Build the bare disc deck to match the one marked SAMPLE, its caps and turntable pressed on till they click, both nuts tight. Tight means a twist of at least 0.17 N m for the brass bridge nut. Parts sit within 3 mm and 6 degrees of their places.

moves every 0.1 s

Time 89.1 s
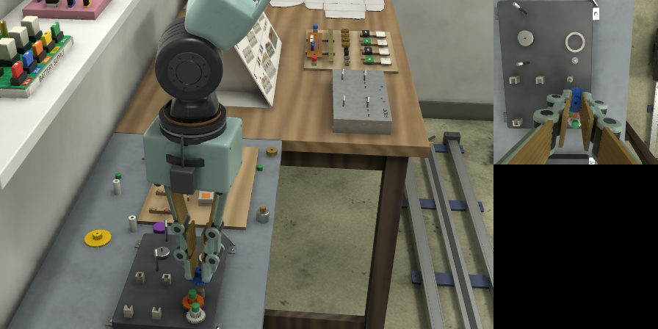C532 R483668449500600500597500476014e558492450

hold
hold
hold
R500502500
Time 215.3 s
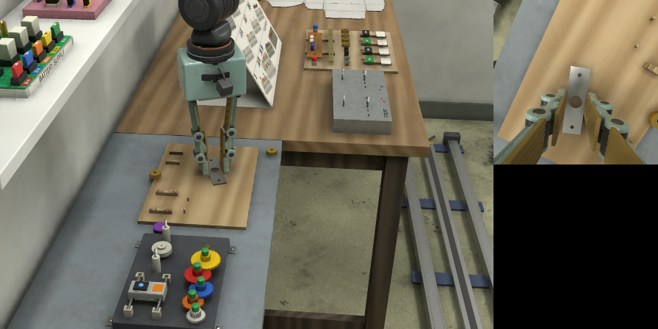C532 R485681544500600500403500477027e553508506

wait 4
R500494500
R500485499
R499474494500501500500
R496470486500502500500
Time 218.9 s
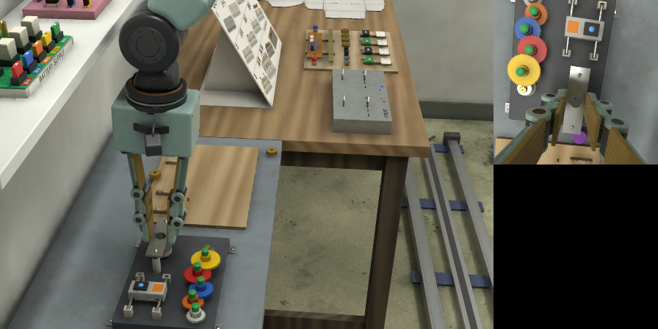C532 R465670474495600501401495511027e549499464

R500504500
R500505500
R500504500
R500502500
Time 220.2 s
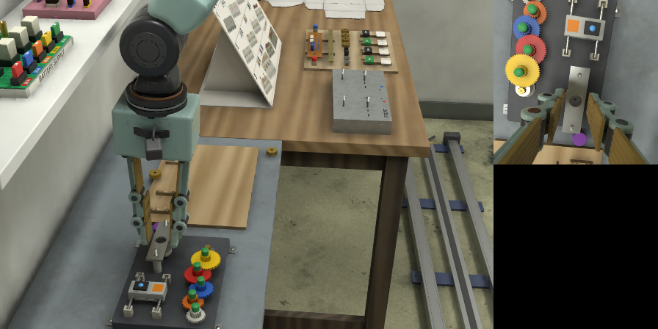C532 R465671474495600501401495511036e549499464

R504481506500502500500
R507483514500505500500
R516491529499511499500
R524500543499516499497
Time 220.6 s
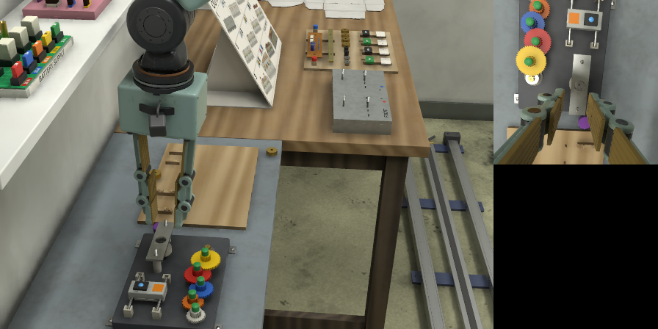C532 R469664481495600501402495520036e555495467

R529505552499519499500
R531505554499520500500
R532504556499521499500
R531505556499521499500
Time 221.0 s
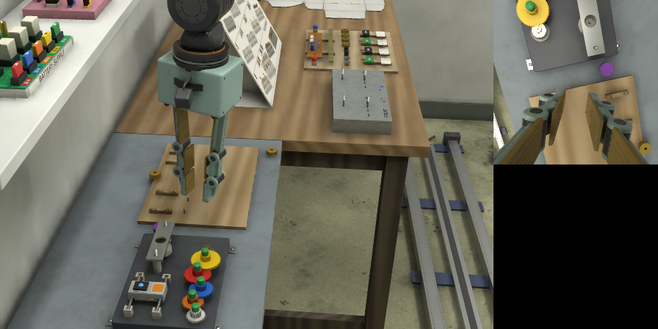C532 R481666504495600499412496548032e561493481

R531505556500521499500
R531505555501521498500
R531505555501521498500
R531505555500520498500
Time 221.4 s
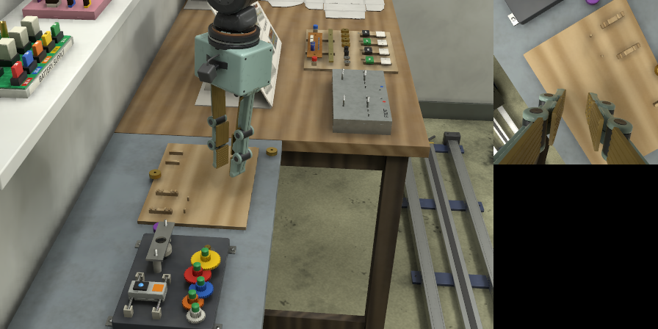C532 R495668527495600498431498573033e567493495

R532505556500520498500
R531505555501521498500
R531505554501521498500
R530505552501519498500
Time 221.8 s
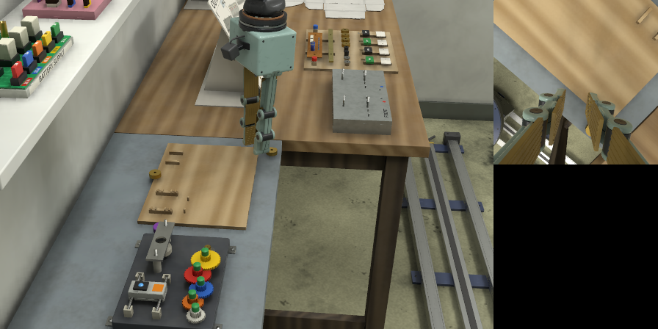C532 R508670551496600497457501590033e573494509

R523506541501515498500
R514508527502510499500
R506512513
R502515504502501499500
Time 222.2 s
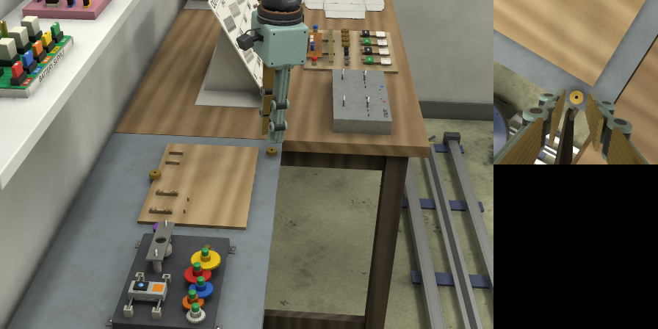C532 R516673564496600497472501596033e575497518

R499513500
R500508499
hold
R500501500
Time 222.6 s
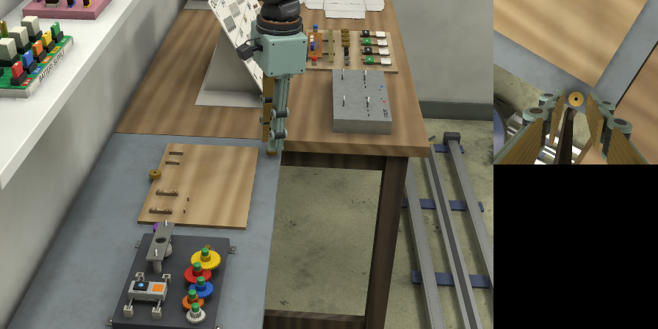C532 R516677564496600498472500596033e573499519

hold
hold
R500502500
R500504500
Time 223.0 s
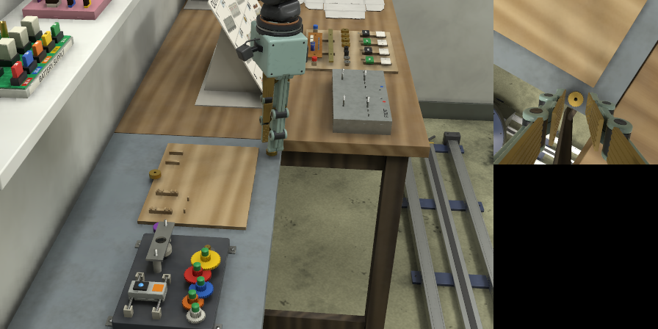C532 R515678564496600499472500596033e573499519

R500509500
R500512500
R500510500
R500506500
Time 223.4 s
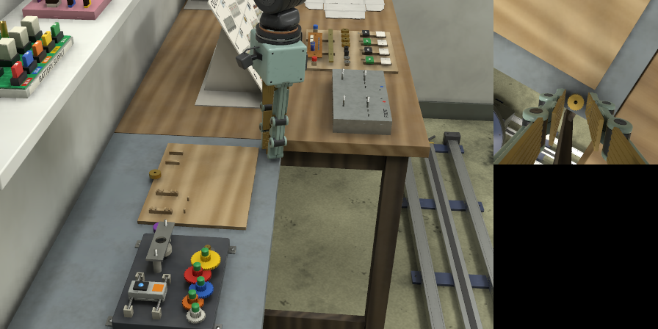C532 R516682564497600499472500596032e571501521

hold
hold
hold
R500500500500501500467
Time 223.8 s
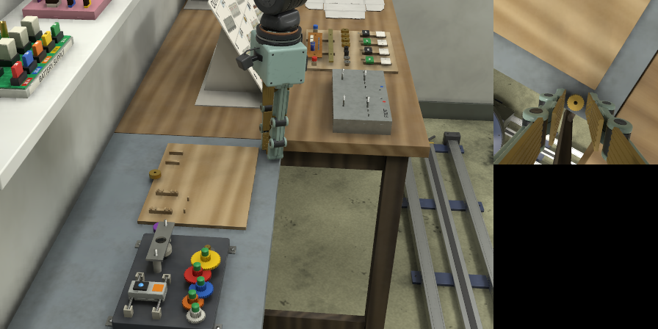C532 R515682564496600499472500596033e570502521

hold
hold
hold
hold
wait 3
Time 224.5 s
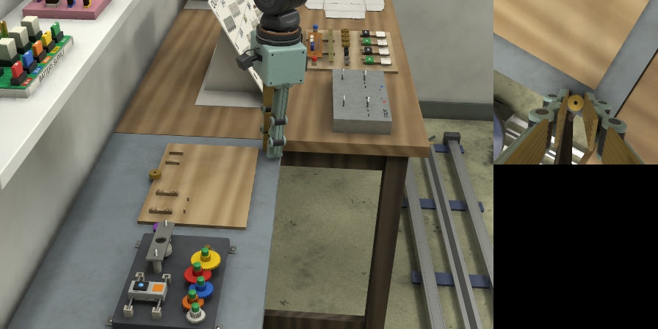C532 R515683564497600499473500596022e570502521

R500492500
R499484499
R498473496
R495470490
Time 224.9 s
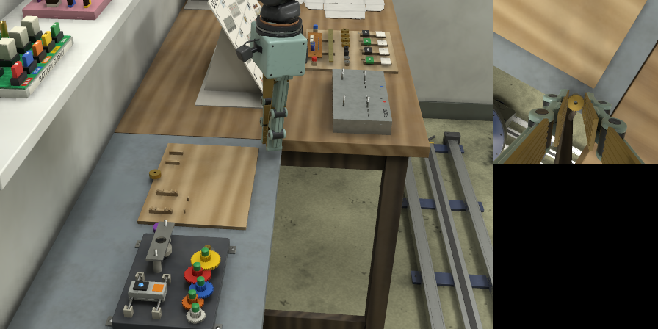C532 R515678564496600499473500596022e573498518

R487476474500499499500
R478488459
R472495448500500499500
R471495444
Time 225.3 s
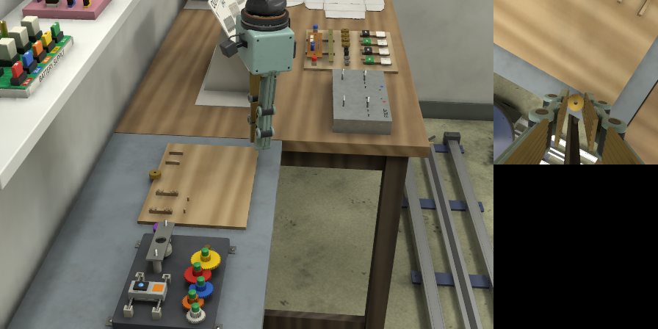C532 R509670551497600500472499596022e572494505

R470495442
R470496442
R470496442
R470496442
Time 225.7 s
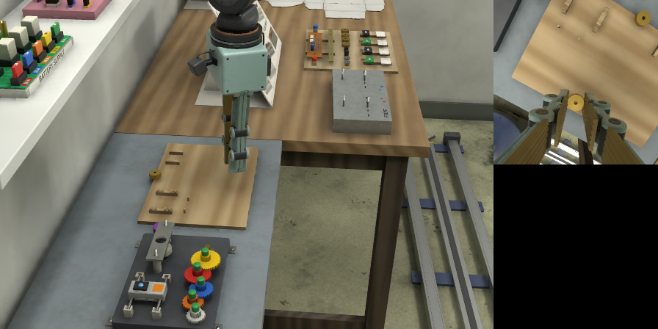C532 R494667523498600501473498596022e566492491

R470495442
R470495442
R470496442
R469496443
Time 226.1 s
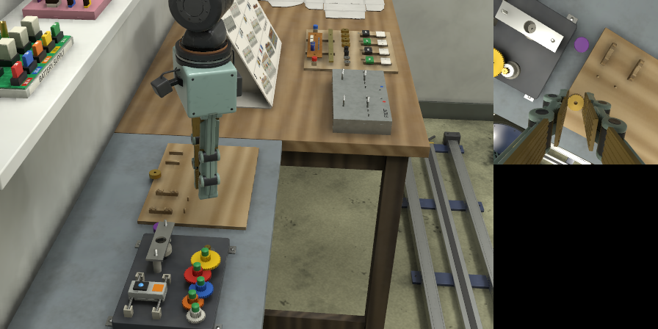C532 R481665498498600501473498596022e560493477

R470496442
R470496443
R472496446
R475497452
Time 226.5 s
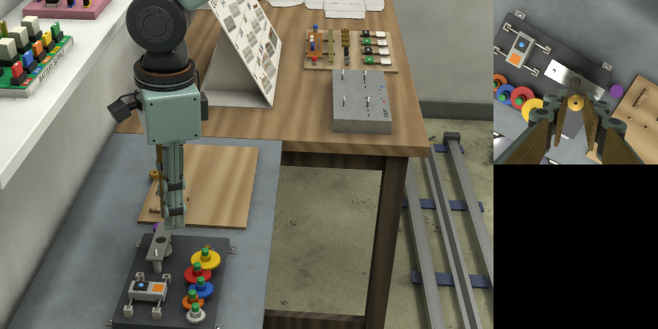C532 R469663474498600501473498596022e554495463

R482501467
R491505483
R496506495
R499506500
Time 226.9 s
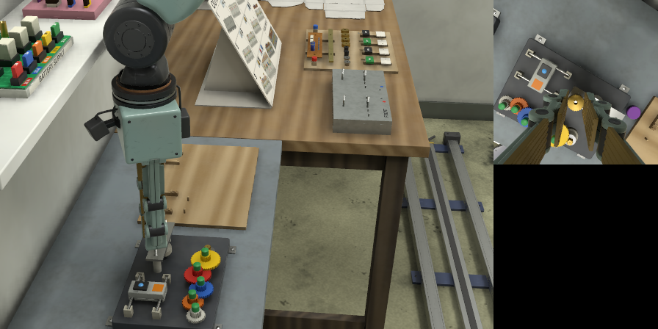C532 R464664464498600500472499596022e551497459

R500504501
hold
hold
R500501500
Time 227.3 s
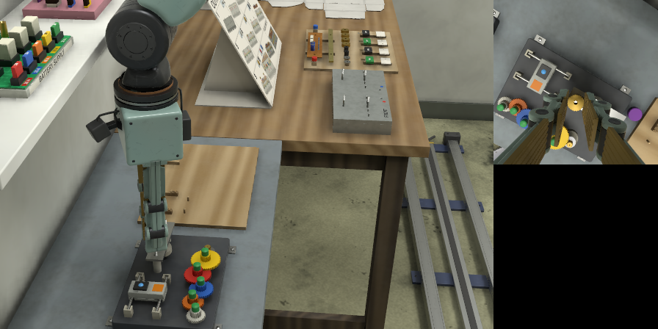C532 R464665464497600499472500596022e550498459

R500503500
R500505500
R500506500
R500506500
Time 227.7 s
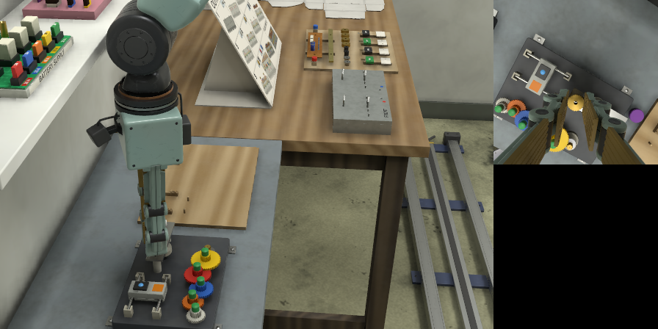C532 R464667464497600499472500596022e549498459

R500505500
R500505500
R500505500
R500504500
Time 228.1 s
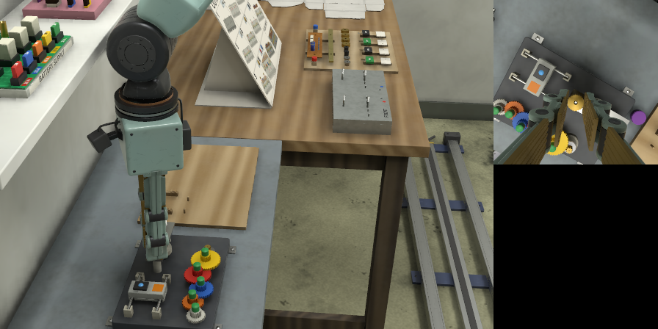C532 R464669464497600499472500596022e548500459

R500501500
hold
hold
R500500500499510500500
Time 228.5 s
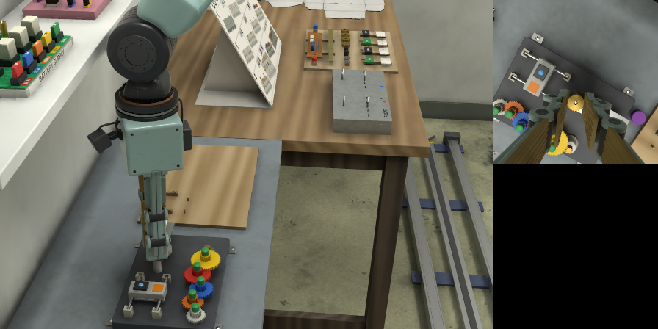C532 R464669464497600499474500597022e548500459

R500500500499522500500
R500500500499531500500
R500500500498537500500
R500500500498540500500
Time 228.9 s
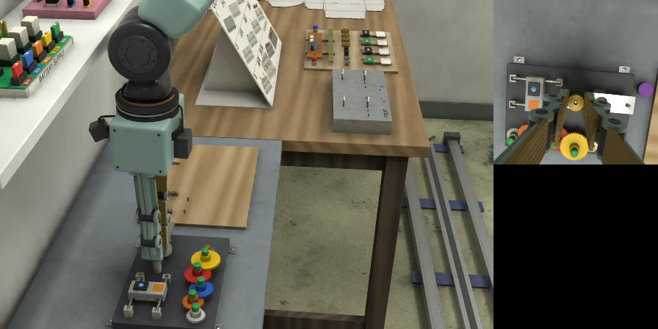C532 R464669464496600499523502597022e548499459

R500500500498540500500
R500500500498540499500
R500500500497541499500
R500500500497540500500
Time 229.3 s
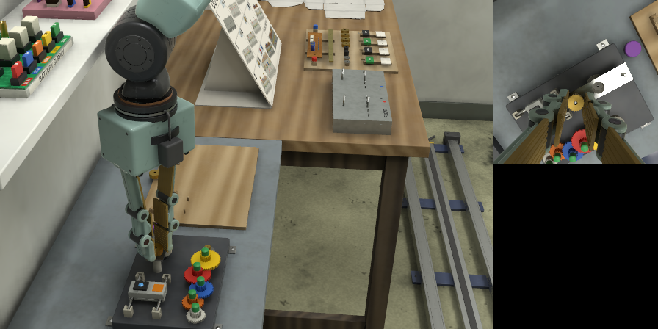C532 R464669465498600499575503566022e548500460

R500500500498540501500
R500500500499540500500
R500500500498540499500
R500500500498541500500
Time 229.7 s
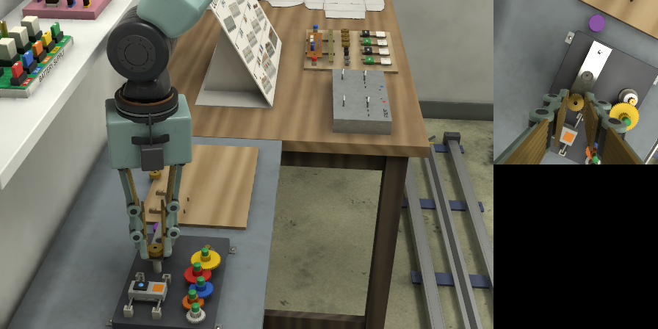C532 R464669465497600498599503511022e548500460

R500500500498541500500
R500500499499540500500
R500500499498540500500
R500500500498540499500
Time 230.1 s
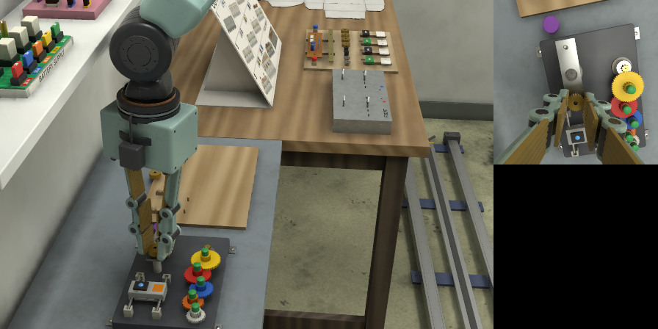C532 R464669465496600499587503452022e548499460

R499500500498540499500
R499500500498540499500
R500500500498540500500
R500500500498535500500
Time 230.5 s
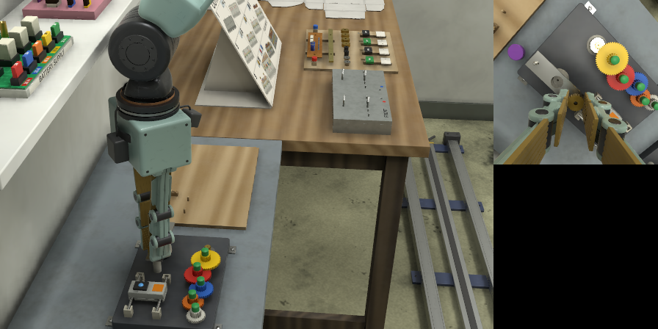C532 R464669465496600498545500411022e548499460

R499500499499528500500
R499500499499517499500
hold
hold
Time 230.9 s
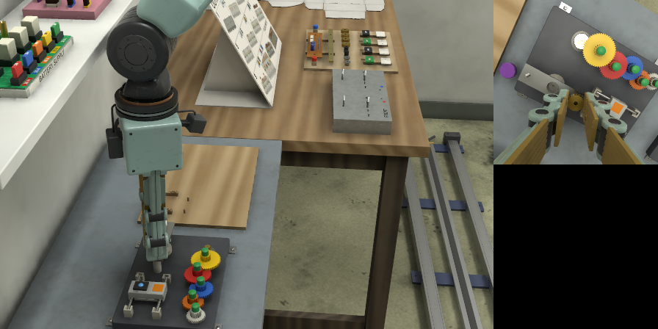C532 R464669465497600498525499403022e548500460

R500500500500501501510
hold
hold
hold
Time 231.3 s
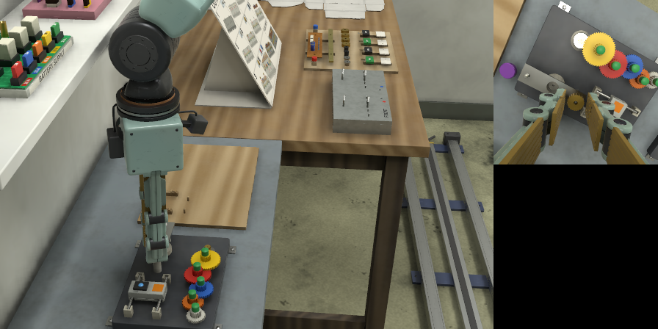C532 R464669464496600499524500403033e548499460

hold
R500500500500498500500
R500500500501495499500
R500499500501490499500
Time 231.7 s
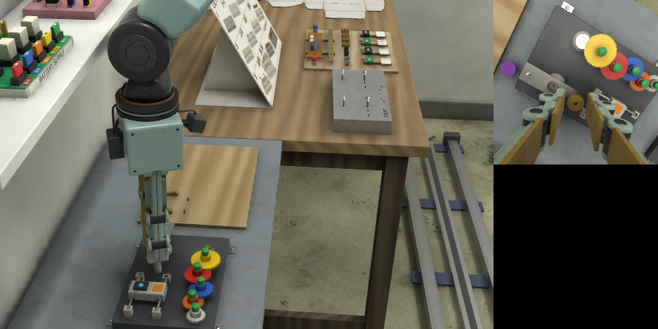C532 R464669464497600499529500404033e548500460

R499499500501486499500
R500499500501488499500
R500500499501492499500
hold
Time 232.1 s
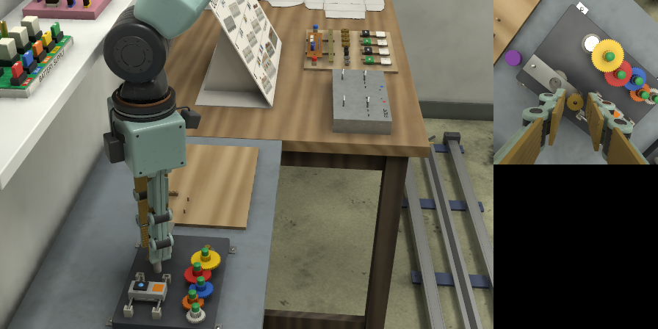C532 R464669464498600500544501410033e547500459

R500499500500499500500
hold
R500500500
R499501500500499500500
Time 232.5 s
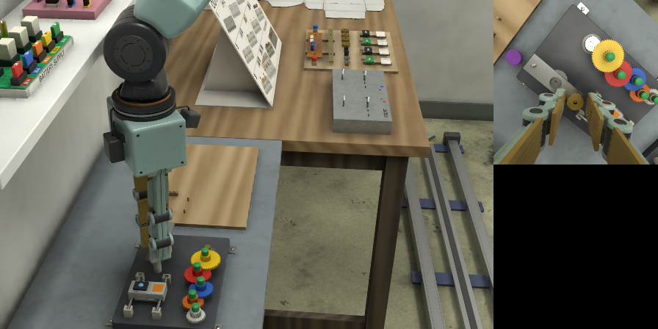C532 R464669464498600500544501410033e548500459

R500500500500492500500
R500500500501482500500
R500500500501471500500
R500500500501463500500
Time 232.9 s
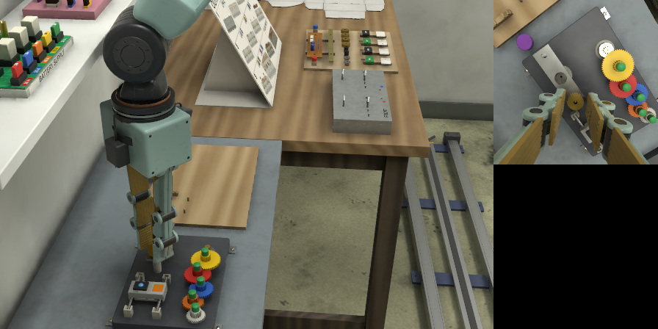C532 R464669464498600500571501430033e547500459

R500500500500459500500
R500500500500459500500
R500500500501459500500
R500499500501459500500
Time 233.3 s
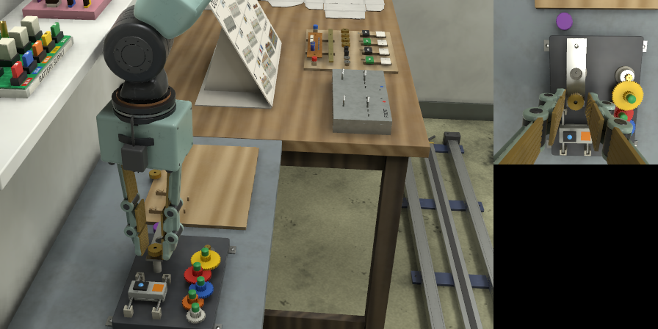C532 R464669464498600500599502484033e548500459

R500500500501459500500
R500501501501459500500
R500500500501459500500
R500499500501459500500
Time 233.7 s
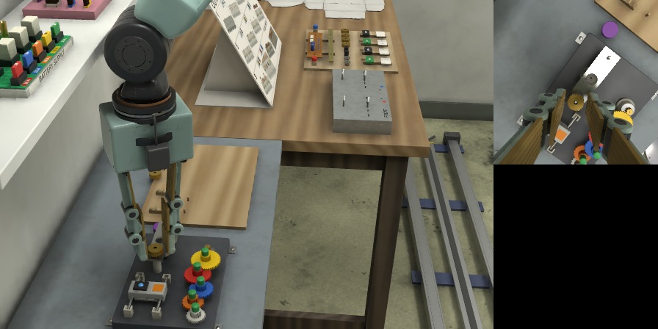C532 R464669464498600500589502545033e548500459

R500500500501459499500
R500500500501459499500
R500501500500459500500
R500500500500459500500
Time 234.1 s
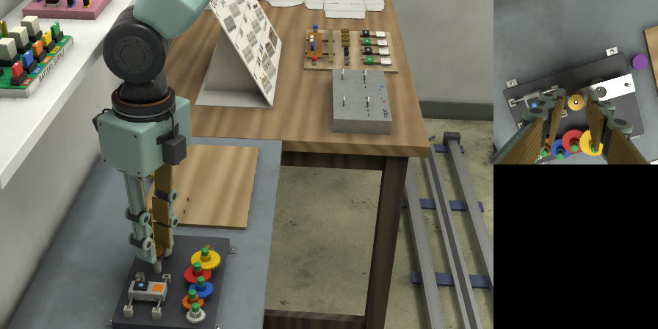C532 R464669464498600500546501589033e547500459

R500500500501459500500
R500500500501459500500
R500500500501459500500
R500500500501459500500
